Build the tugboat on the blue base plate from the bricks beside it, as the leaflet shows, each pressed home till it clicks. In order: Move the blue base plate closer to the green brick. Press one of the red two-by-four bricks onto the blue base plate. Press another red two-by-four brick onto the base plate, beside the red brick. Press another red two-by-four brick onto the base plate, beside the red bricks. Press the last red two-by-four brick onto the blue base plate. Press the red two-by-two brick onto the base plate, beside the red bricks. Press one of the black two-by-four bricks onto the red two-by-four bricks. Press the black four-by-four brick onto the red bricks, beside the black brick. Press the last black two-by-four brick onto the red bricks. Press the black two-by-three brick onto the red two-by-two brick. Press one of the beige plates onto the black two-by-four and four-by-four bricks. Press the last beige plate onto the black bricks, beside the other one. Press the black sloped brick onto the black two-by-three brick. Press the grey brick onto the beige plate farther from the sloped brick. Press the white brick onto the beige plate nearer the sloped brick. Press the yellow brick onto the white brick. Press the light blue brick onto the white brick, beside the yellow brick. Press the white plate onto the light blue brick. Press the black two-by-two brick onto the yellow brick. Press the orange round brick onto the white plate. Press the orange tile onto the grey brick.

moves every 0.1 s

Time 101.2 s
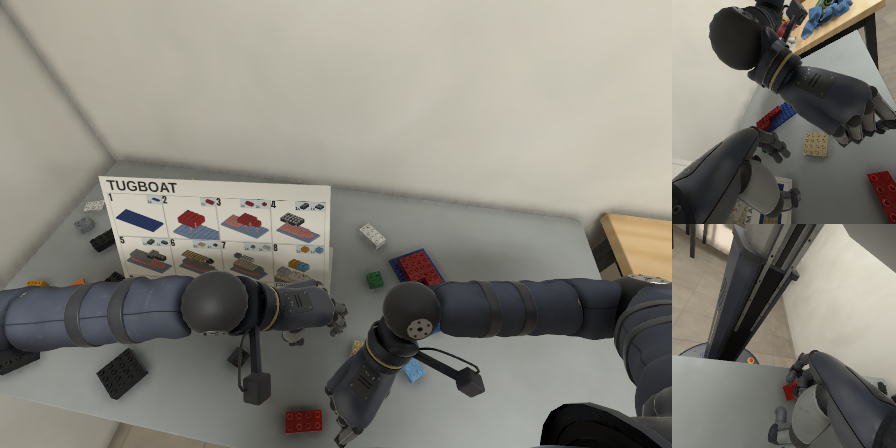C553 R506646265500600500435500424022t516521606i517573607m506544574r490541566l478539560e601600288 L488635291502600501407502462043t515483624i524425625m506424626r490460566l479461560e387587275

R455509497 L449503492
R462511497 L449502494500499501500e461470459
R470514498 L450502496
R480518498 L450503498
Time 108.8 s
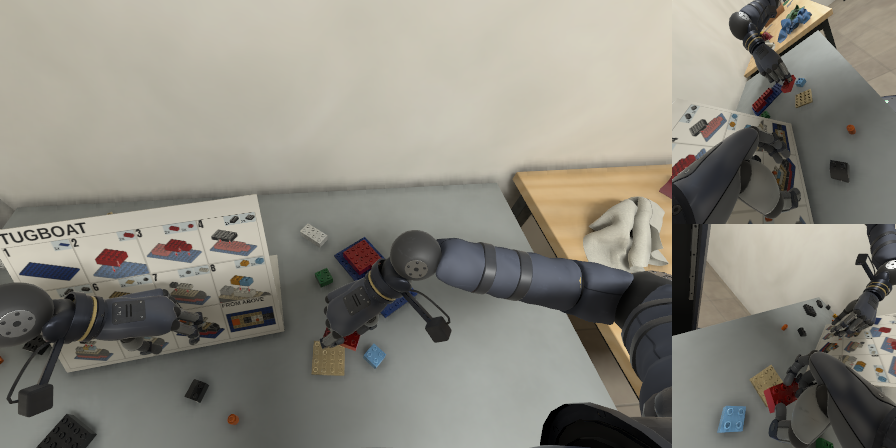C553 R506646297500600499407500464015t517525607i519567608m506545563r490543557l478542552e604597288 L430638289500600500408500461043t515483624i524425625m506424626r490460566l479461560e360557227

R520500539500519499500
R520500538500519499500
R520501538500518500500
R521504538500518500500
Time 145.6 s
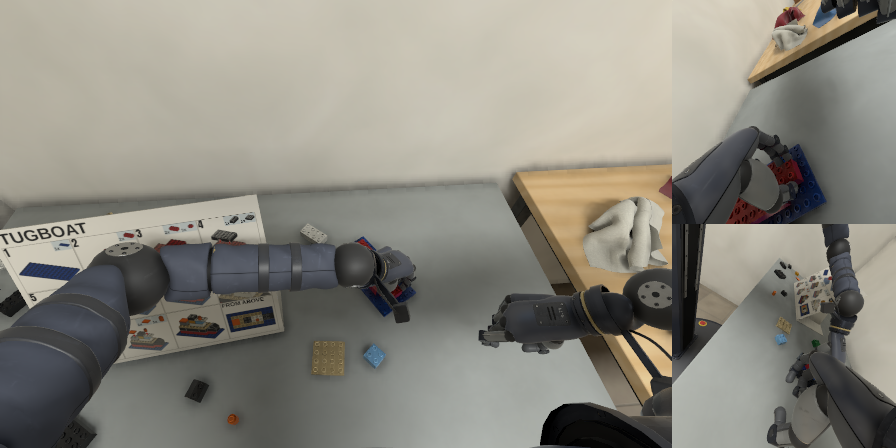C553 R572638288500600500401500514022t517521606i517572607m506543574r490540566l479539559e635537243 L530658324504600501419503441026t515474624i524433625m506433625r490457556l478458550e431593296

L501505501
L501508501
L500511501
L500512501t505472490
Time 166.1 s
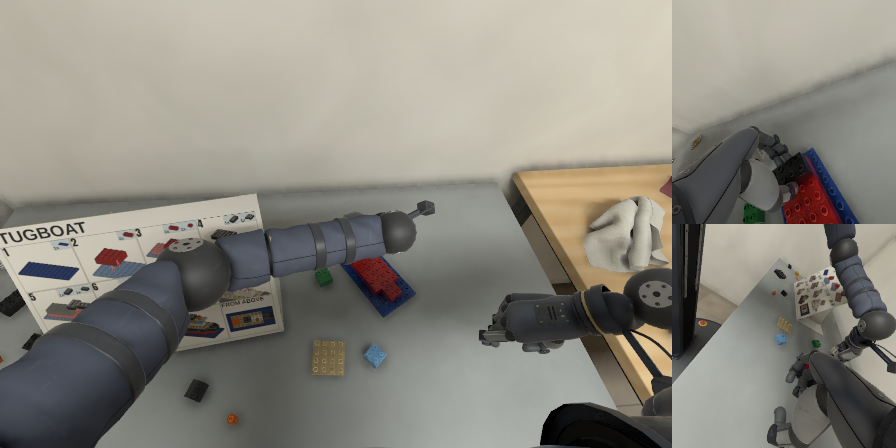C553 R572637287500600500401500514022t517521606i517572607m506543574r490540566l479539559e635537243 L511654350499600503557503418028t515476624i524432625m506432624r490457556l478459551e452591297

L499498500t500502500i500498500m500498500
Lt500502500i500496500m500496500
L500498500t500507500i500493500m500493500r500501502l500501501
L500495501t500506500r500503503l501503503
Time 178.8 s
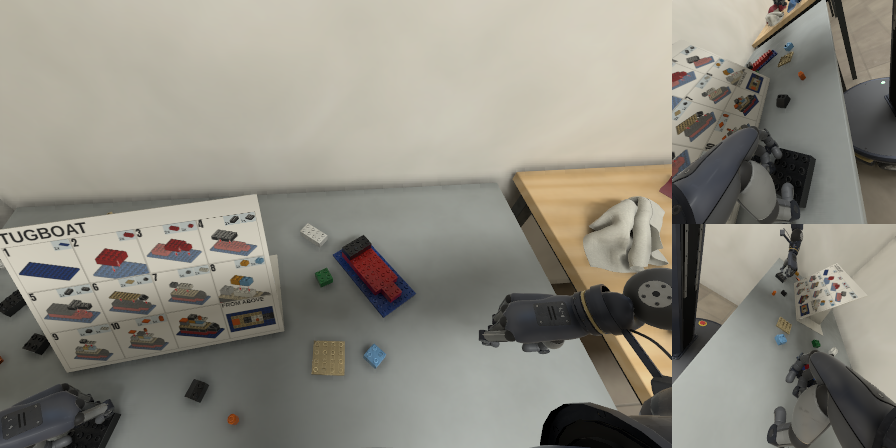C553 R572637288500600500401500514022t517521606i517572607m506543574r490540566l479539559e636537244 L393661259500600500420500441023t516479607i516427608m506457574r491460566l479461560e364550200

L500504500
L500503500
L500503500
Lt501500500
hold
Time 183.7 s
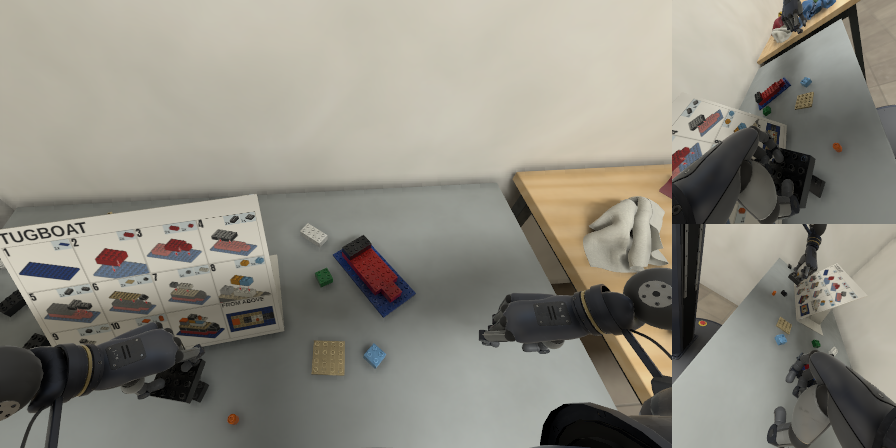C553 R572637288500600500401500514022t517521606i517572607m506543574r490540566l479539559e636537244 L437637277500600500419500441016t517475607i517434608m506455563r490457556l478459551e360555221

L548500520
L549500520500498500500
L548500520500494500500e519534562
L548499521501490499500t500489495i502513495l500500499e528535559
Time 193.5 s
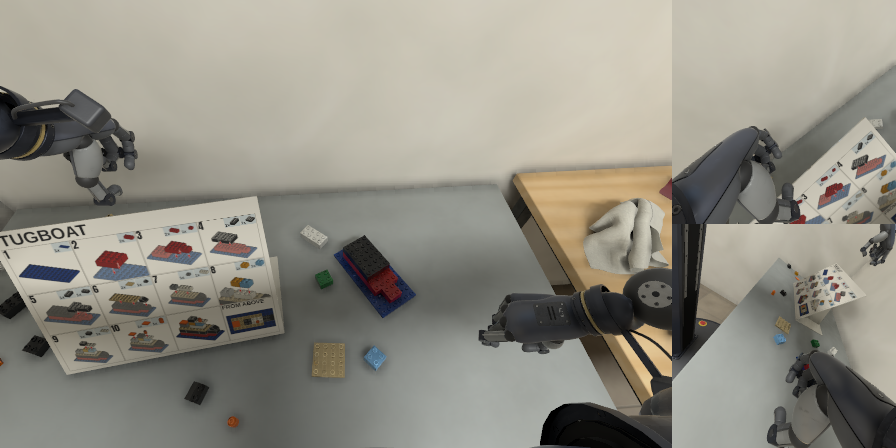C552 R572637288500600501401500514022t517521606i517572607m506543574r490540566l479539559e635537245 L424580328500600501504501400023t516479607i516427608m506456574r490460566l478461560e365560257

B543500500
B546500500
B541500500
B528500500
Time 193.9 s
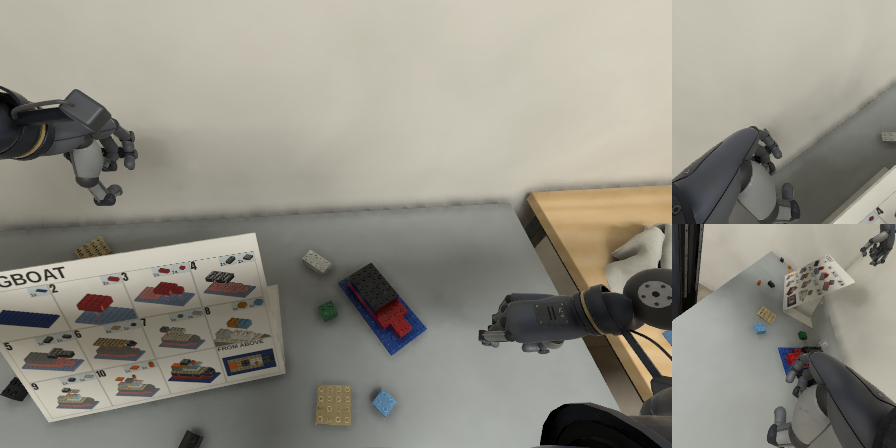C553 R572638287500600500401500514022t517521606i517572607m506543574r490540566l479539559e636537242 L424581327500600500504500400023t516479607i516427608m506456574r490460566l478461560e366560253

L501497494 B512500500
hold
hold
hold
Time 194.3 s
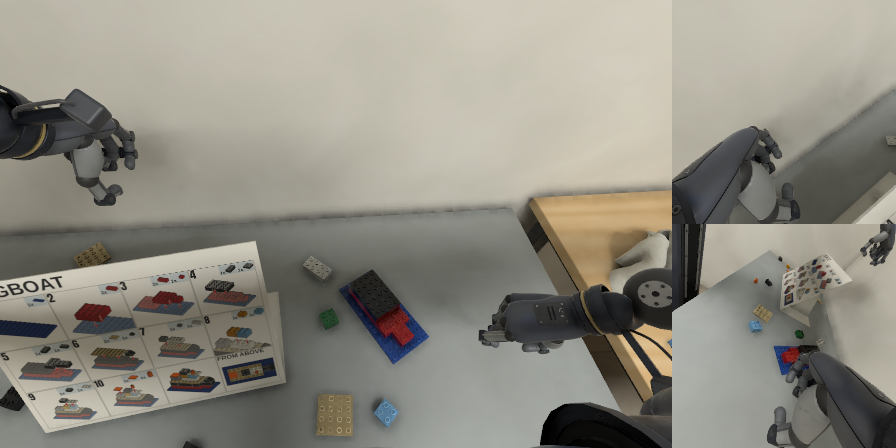C553 R572638288500600501401500514022t517521606i517572607m506543574r490540566l479539559e635537245 L424580328500600501504501400023t516479607i516427608m506456574r490460566l478461560e366560256

hold
hold
Lt501502504i500497506m500500504
Lt502510513i501486515m499498521
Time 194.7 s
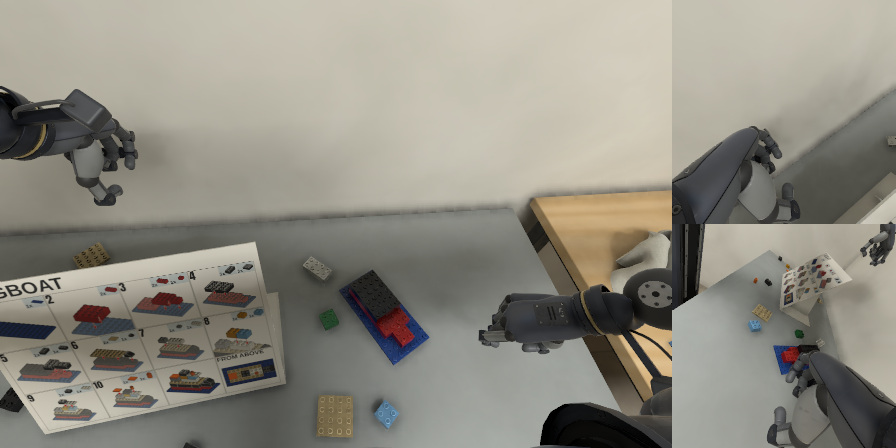C553 R572638287500600500401500514022t517521606i517572607m506543574r490540566l479539559e636537243 L424580328500600500504500400023t516480607i516426609m506456575r490460566l478461560e366560255

Lt501522517i504475516m498478542
Lt498528512i504476510m500445545
Lt499523504i505485503m501446529
Lt498512499i504495500m502459509
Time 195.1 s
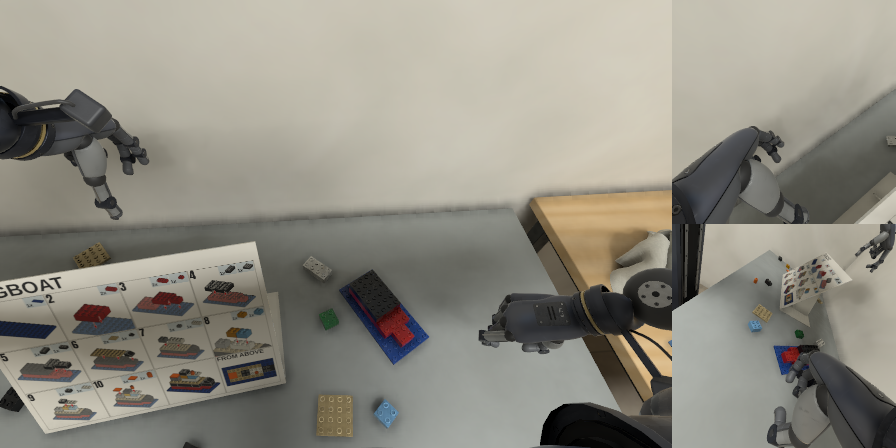C553 R572638287500600500401500514022t517521606i517572607m506543574r490540566l479539559e636537243 L424580328500600500504500400087t516507624i520398625m505412625r490460566l478461560e366560255

Lt499505499i503496499m501482500
hold
hold
Li501497499
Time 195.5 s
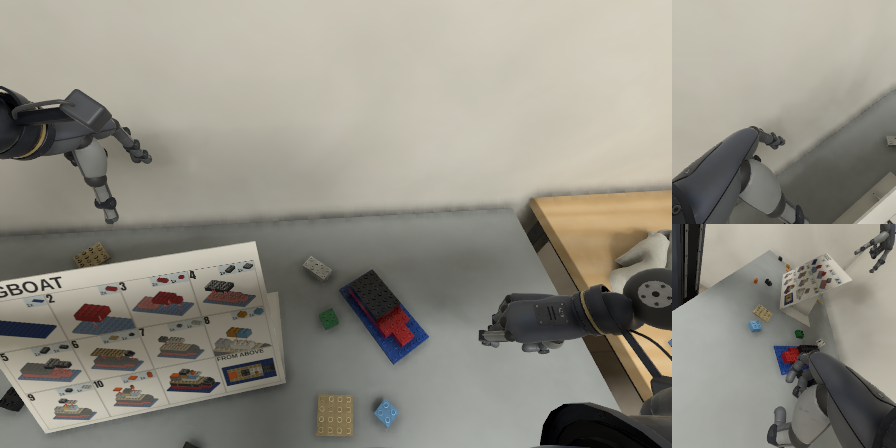C553 R572638288500600500401500514022t517521606i517572607m506543574r490540566l479539559e635537244 L424580328500600500504500400096t515512623i523396625m506394625r490460566l478461560e366560255

L498497500t500495502i501504501m500506500
L494488498500502500500t500489502m500511500
L487482495500504500500t500490501i500504500
L475483491500506500500t500495500i500499499m500505500
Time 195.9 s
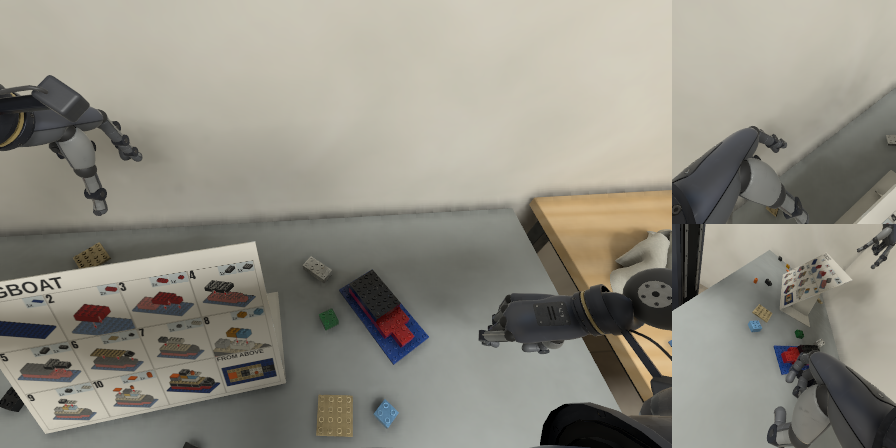C553 R572638288500600500401500514022t517521606i517572607m506543574r490540566l479539559e635537244 L421576327500600500501500400086t515505625i524404627m506404625r490460566l478461560e365558253

L463487488501508500500i500497498
L455492485501509500500i500496498
L452497484500510499500t500500499i500491498
L451501484500511499500t500498500i500494498m500502500
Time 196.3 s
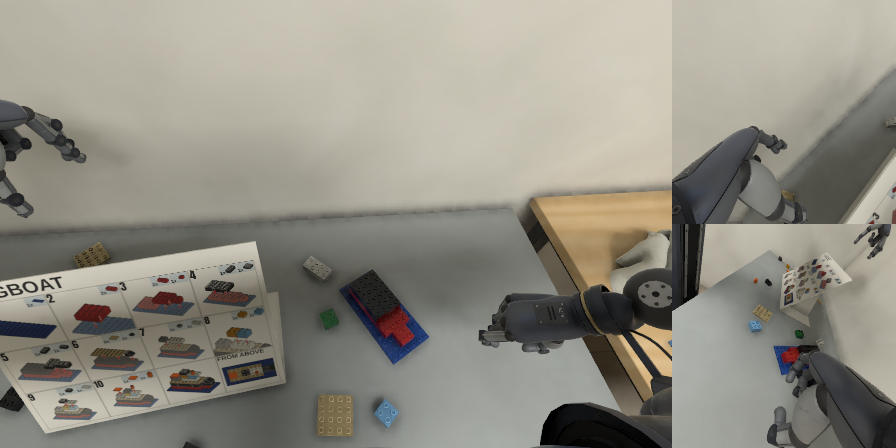C553 R572638288500600500401500514022t517521606i517572607m506543574r490540566l479539559e636537244 L403572321500600501487501401083t515503624i523404627m506405625r490460566l478461560e360553233

L452505485501511500500t500499500i501493498m500501500
L453511485501511500500t500499500i501500499
L454518485500512500500i501499499
L456524486500511500500i500499499
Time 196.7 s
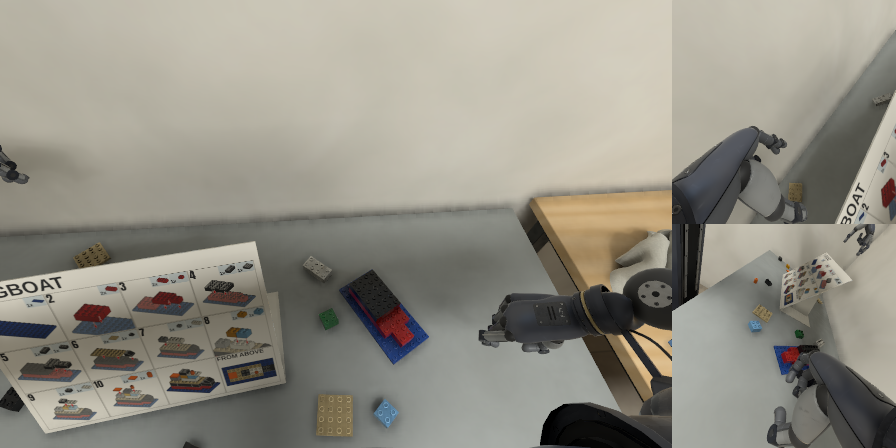C553 R572638288500600500401500514022t517521606i517572607m506543574r490540566l479539559e635537244 L382577314501600502470502405081t515501624i524404627m506406625r490460566l478461560e361546215

L459528488500511500500i500497498
L463532489501511500500i500496498
L465536489501510500500t500499500i500494498
L467538489500508501500t500490501i500496499m500504500r500500499l500500499
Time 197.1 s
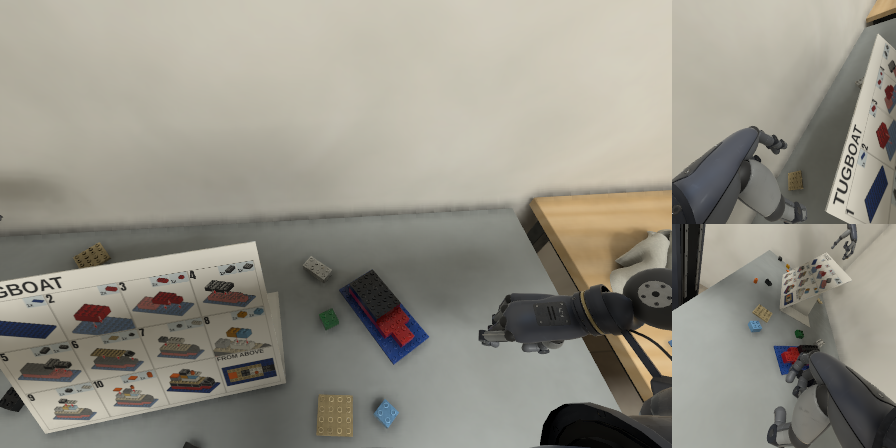C553 R572638288500600500401500514022t517521606i517572607m506543574r490540566l479539559e636537244 L365591309502600502455503411081t515501625i523405627m506406625r490460566l478461560e362543210

L470540490500506501500t500501500i500496498m500499500r500501500l501500500
L472541491t500502500m500499500r500501500
L472542491r500500501
L472542491
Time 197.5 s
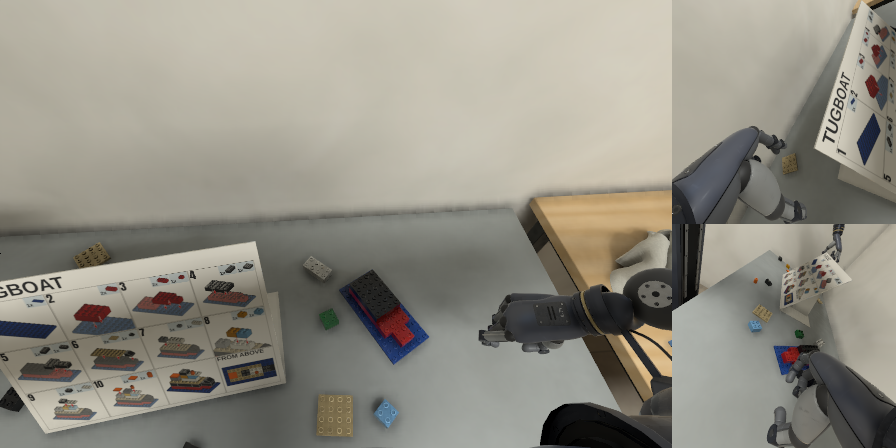C553 R572638288500600500401500514022t517521606i517572607m506543574r490540566l479539559e636537244 L351609305502600502451503413080t515500625i523405627m506406625r490460566l479461559e361545212

L473543491i501496498
L473543491i501496498
L474543491t500496501i500494499m500503500r500500499
L474542491t500487501i500498500m500507500r500500497l500500498
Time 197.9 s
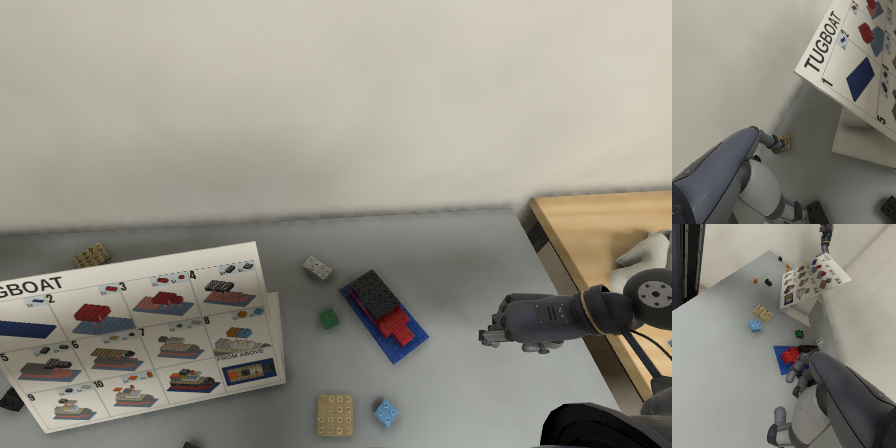C553 R572638288500600500401500514022t517521606i517572607m506543574r490540566l479539559e636537244 L339628301502600502451503413080t515500625i523404627m506406625r490460566l479461560e360550218

L474542492t501479500i500504500m500511499l500500497
L477541493t501481499r500500497
L482539494t500512499i500497498m500493500r500500502l500500502
L487535495i501491497
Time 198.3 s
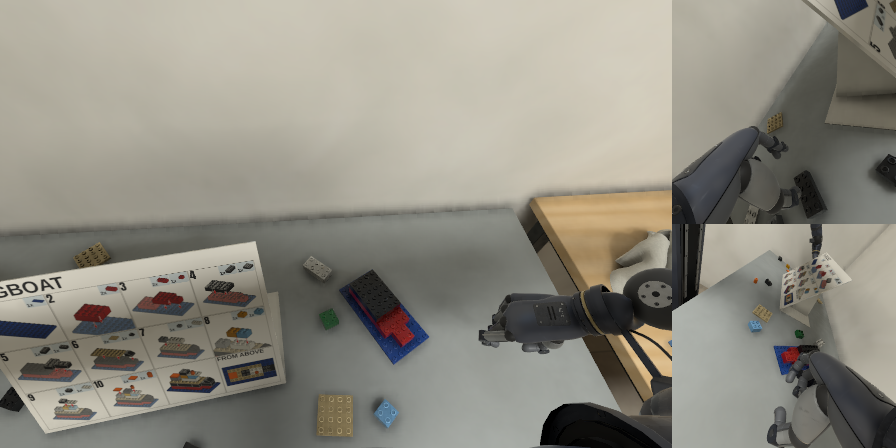C553 R572638288500600500401500514022t517521606i517572607m506543574r490540566l479539559e636537244 L329646297502600502451503413056t516483625i523410628m506414625r490460563l479461557e361561227

L491531497t499518499
L496526499
L499522500i500495498
L500516500i500496498
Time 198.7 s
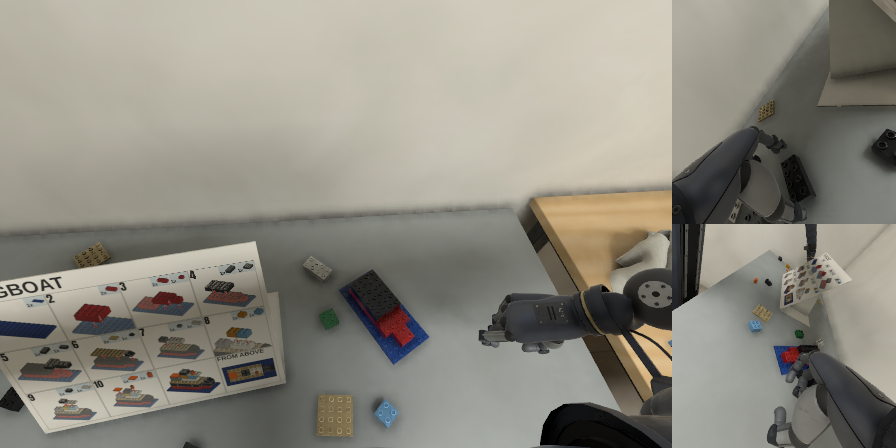C553 R572638288500600500401500514022t517521606i517572607m506543574r490540566l479539559e636537244 L327658296502600502451503413081t515501624i524405627m506405625r490460566l479461560e363571234

L500511499t500495500i500494498m500503500l500500499
L500505499t500487501i500498499m500506500r500500497l500500498
Lt501482501i500501500m500509500l501500497
Lt500505500i500502498m500497500r500500501l500500501
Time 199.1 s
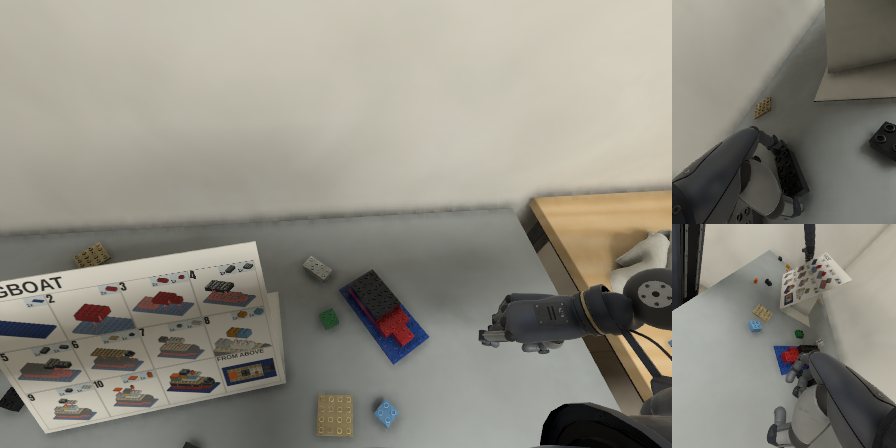C553 R572638288500600500401500514022t517521606i517572607m506543574r490540566l479539559e636537244 L327661296501600502451503413066t515490625i523407628m506411625r490460564l479461558e364573235

Li500502498r500500502
Lt500514499i501499498m500493500l500500502
L501500501t500500499i501495499m500505500
L502499502t500497499i501502499m500505500e500503497
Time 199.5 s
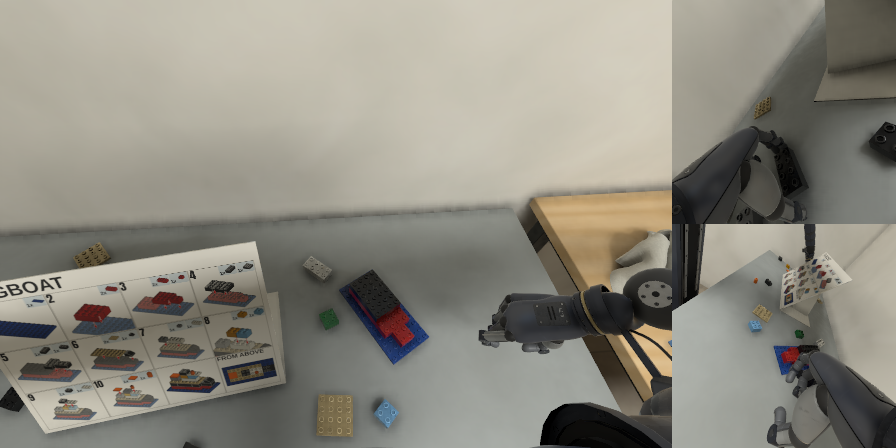C553 R572638288500600500401500514022t517521606i517572607m506543574r490540566l479539559e636537244 L327661296501600502451503413079t515501625i524407626m506406625r490460566l479461560e364573235

L503499502500501500500t500496500i500502500m500505500
Lt500495500i500503500m500505500
Lt500494500i500504500m500505500
Li500503500m500505500
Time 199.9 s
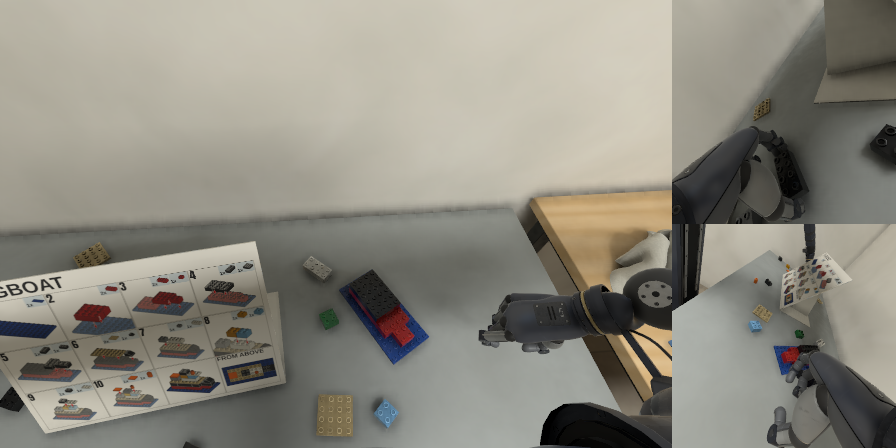C553 R572638288500600500401500514022t517521606i517572607m506543574r490540566l479539559e636537244 L328661297501600502450503414067t515494624i524410626m506414625r490460566l479461560e364573234

Lt500495500i500503500m500505500
Lt500495500i500504500m500505500
Lt499500500m500500499
Li500504500m500499500
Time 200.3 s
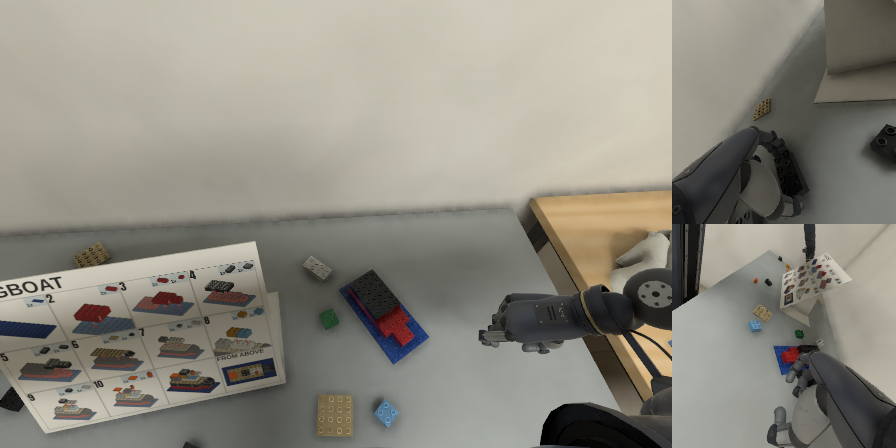C553 R572638288500600500401500514022t517521606i517572607m506543574r490540566l479539559e636537244 L328661297501600502450503414061t515492624i524415626m506416626r490460566l479461560e364573234

Li500504500
Li500499500
Lt501490500i499503500m500504500r500500499l500500499
Lt502478498i499508499m500510498r500500497l500500497
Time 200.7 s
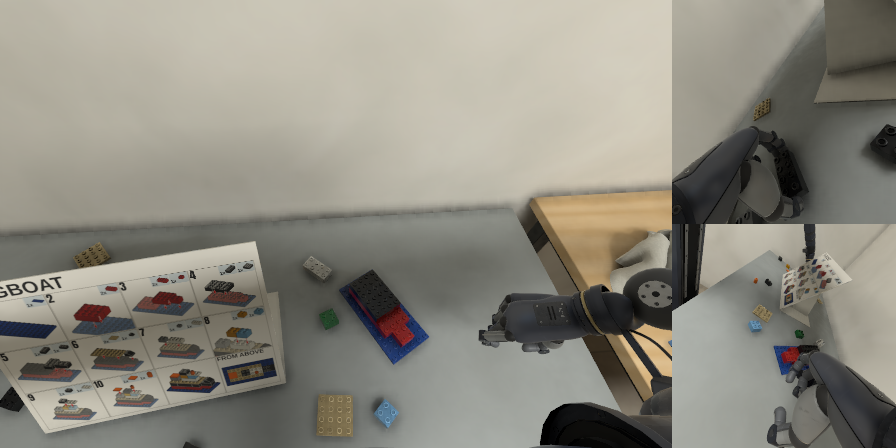C553 R572638288500600500401500514022t517521606i517572607m506543574r490540566l479539559e636537244 L328661297501600502450503414062t515492624i524415626m506415626r490460566l479461560e364573234

Lt503468495i499515499m500515497l501500497
Li499516499m500515497r500500497
L500497500t502469494i499517498m500517496r500500497l501499497
L500490499
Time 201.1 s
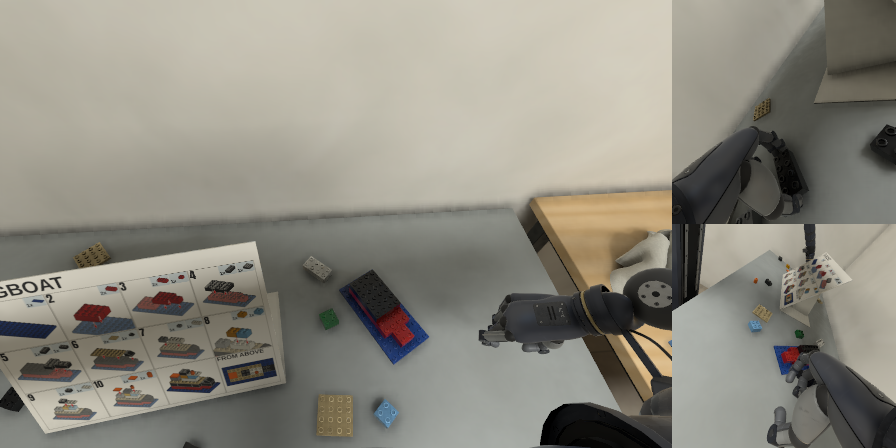C553 R572638288500600500401500514022t517521606i517572607m506543574r490540566l479539559e636537244 L328661297501600502450503414058t515489624i524416626m507416625r490460562l479461556e364573234

L501483497r500500497
L502477489t502468494m499516497r500500497l500500498
L502476480499500500500
L503479471498500500500
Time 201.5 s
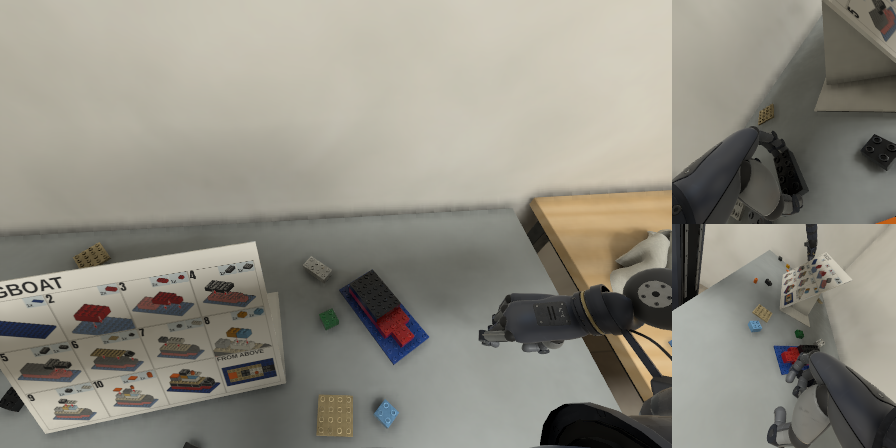C553 R572638288500600500401500514022t517521606i517572607m506543574r490540566l479539559e636537244 L328652292501600501450502414058t515490625i524417625m506417625r490460559l479460553e361564226

L505485468r500499498l500499498
L504490472499500501500
L503494480
L502497490r499499499l500499499
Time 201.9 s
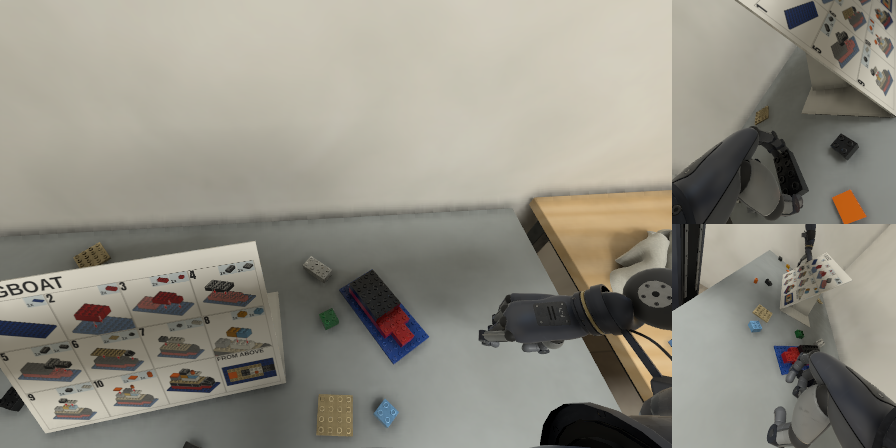C553 R572638288500600500401500514022t517521606i517572607m506543574r490540566l479539559e635537244 L330647280499600500450500413058t515490625i524417625m506417625r490459557l479459551e360552218

hold
hold
Lr500498499
B494500497
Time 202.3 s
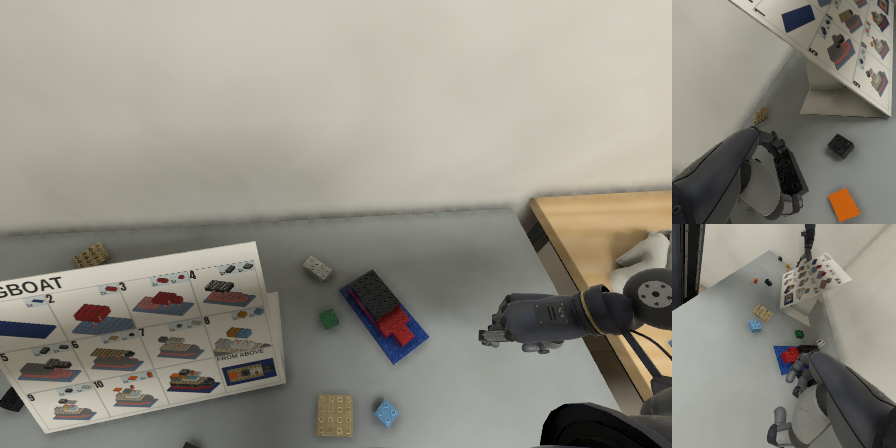C553 R572638288500600500401500514022t517521606i517572607m506543574r490540566l479539559e636537244 L330647280500600500450500413058t515490625i524417625m506417625r490458556l478458551e360551217

B480500489
B465501480
B456501474
L501497496 B455501475
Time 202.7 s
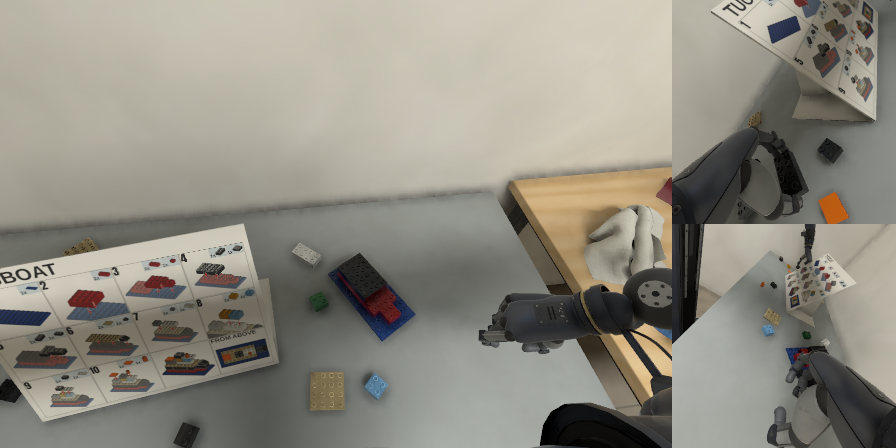C553 R572638287500600500401500514022t517521606i517572607m506543574r490540566l479539559e636537243 L330647280500600500450500413058t515490625i524417625m506417625r490457556l478458551e360551217

B462501479
B476500486
B492500498
L499502503 B500500514
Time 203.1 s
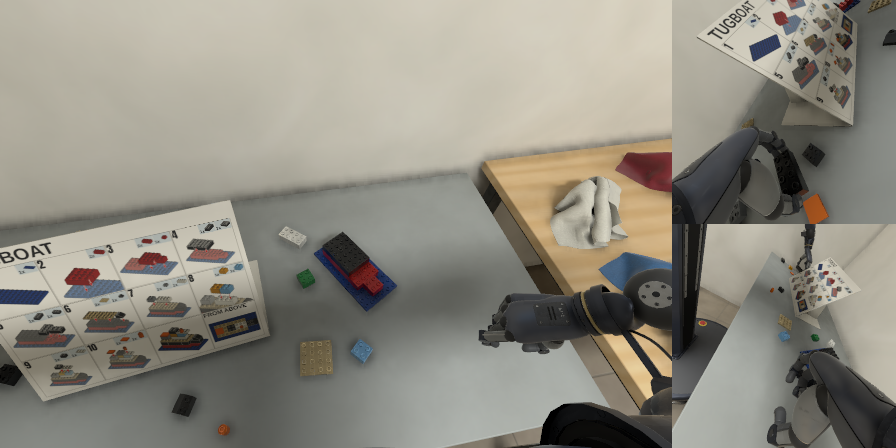C552 R572637288500600501401500514022t517521606i517572607m506543574r490540566l479539559e635537245 L330646280500600500450500413058t515490625i524417625m506417625r490457556l478458551e360552219

B501500530
L499500498 B500500546
R499499498 B500500557
L499500497 B500500564
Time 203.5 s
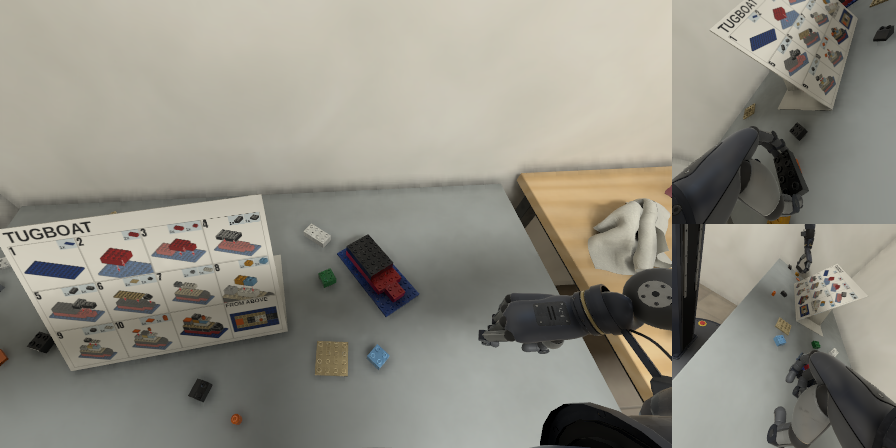C553 R571638288500600501401500514022t517521606i517572607m506543574r490540566l479539559e635537244 L330646279500600500450500413058t515490625i524417625m506417625r490457556l478458551e360551218

B500500564
B500500560
B500500550
B500500536
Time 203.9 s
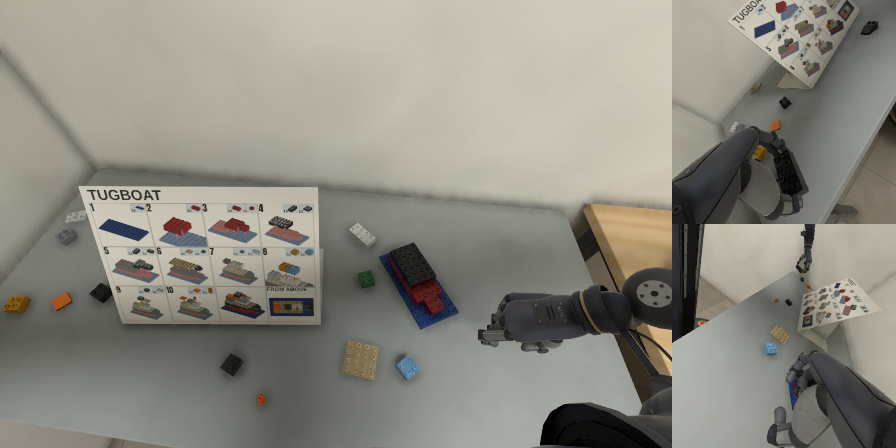C553 R571638288500600500401500514022t517521606i517572607m506543574r490540566l479539559e636537244 L330647279500600500450500413058t515490625i524417625m506417625r490457556l478458551e360551217

B500500519
R501500500 L501500502
R502500500
L501499501
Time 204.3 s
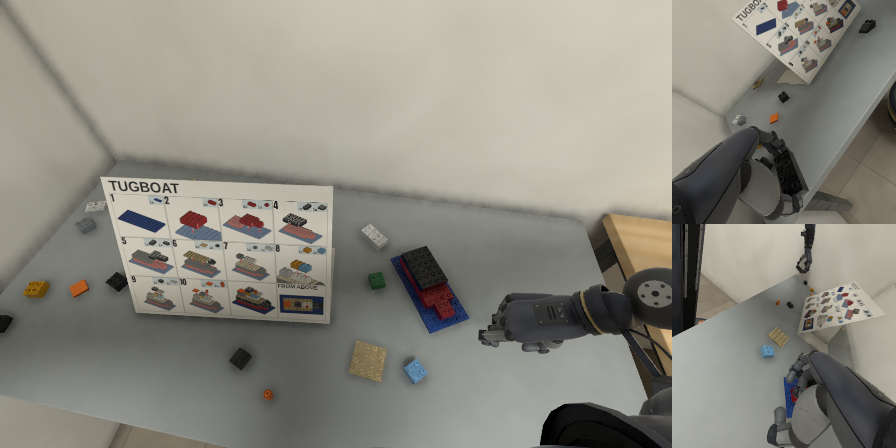C553 R572638288500600500401500514022t517521606i517572607m506543574r490540566l479539559e635537244 L330647279500600500450500413058t515490625i524417625m506417625r490457556l478458551e360551217

R500500499
hold
hold
hold
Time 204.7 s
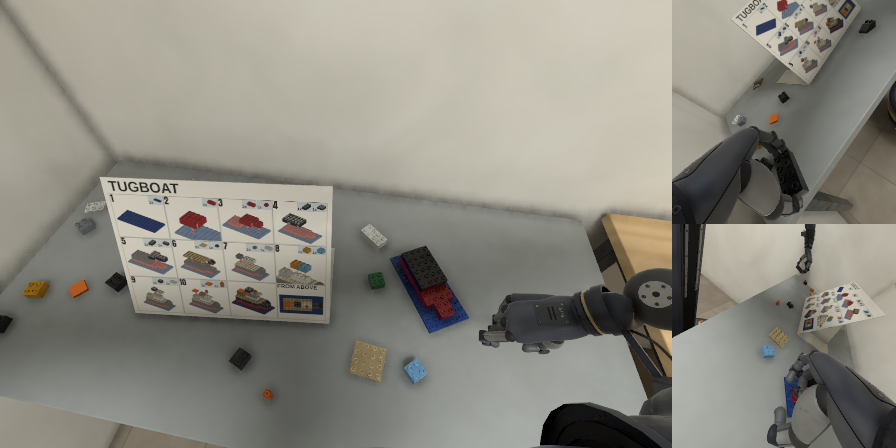C553 R572638288500600500401500514022t517521606i517572607m506543574r490540566l479539559e636537244 L330647280500600500450500413058t515490625i524417625m506417625r490457556l478458551e360551218

L512499500500501500500
L524498500
L534497500500502500500
L542496500500503500500
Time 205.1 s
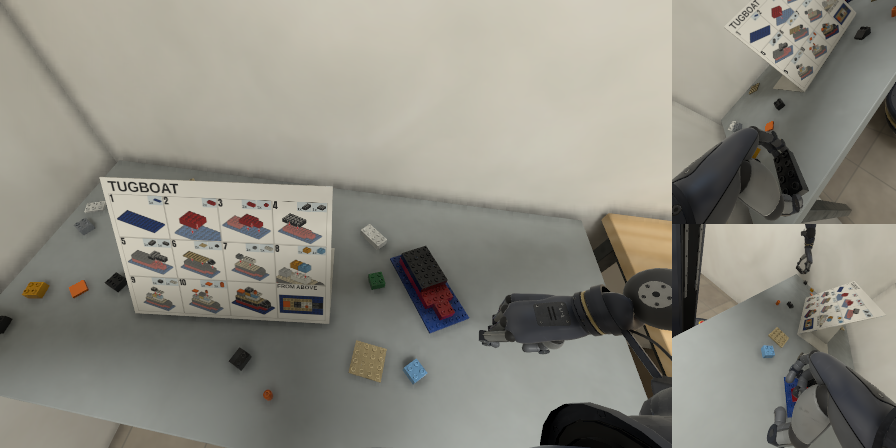C553 R572638287500600500401500514022t517521606i517572607m506543574r490540566l479539559e636537244 L339646280500600500448500415058t515490625i524417625m506417625r490457556l478458551e361546215

L548496500500503500500
L551495500500504499500e504487485
L552495500500504499500e504493484
L552495501501504500500e503494489
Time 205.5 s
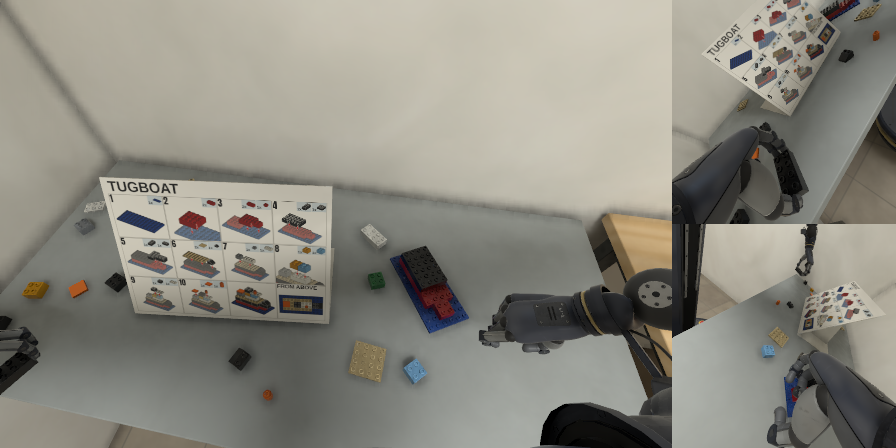C553 R572638287500600500401500514022t517521606i517572607m506543574r490540566l479539559e635537244 L362644280500600500444500417058t515490625i524417625m506417625r490457556l478458551e362540209

L552496500500504500500
L552496501500505499500
L552496501500505499500
L551496501500504499500
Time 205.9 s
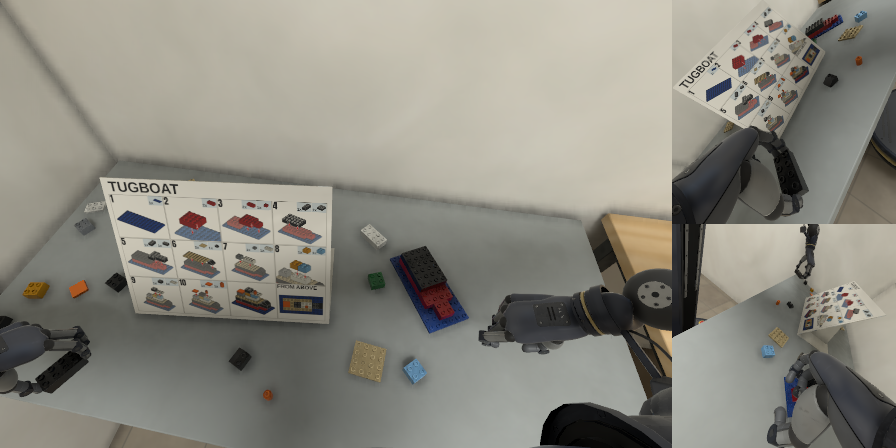C553 R572638287500600500401500514022t517521606i517572607m506543574r490540566l479539559e635537244 L385642280500600500438500422058t515490625i524417625m506417625r490457556l478458551e363537209

L549496500500504499500
L546496500500505500500
L539497501500504500500
L532498501500503499500
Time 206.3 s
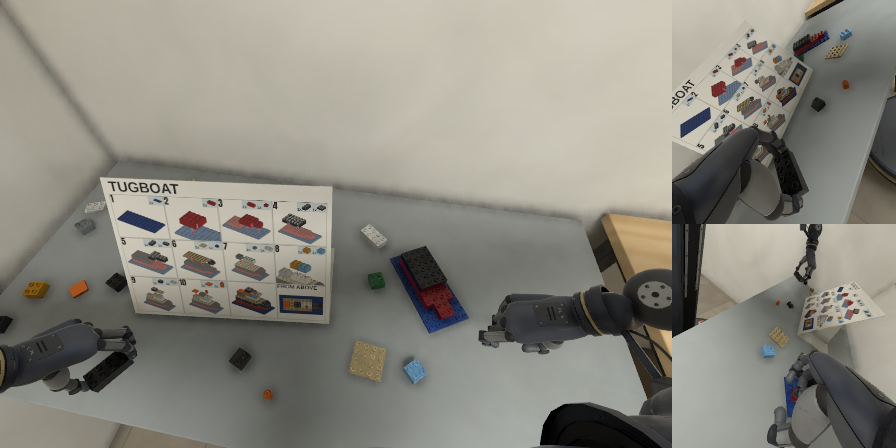C553 R572638287500600500401500514022t517521606i517572607m506543574r490540566l479539559e635537244 L405641280500600500433500426058t515490625i524417625m506417625r490457556l478458551e362535216

L528498501500502499500e498504510
L527498501500502499500e498514503
L535497501500503499500e497526498
L545497502501504500500
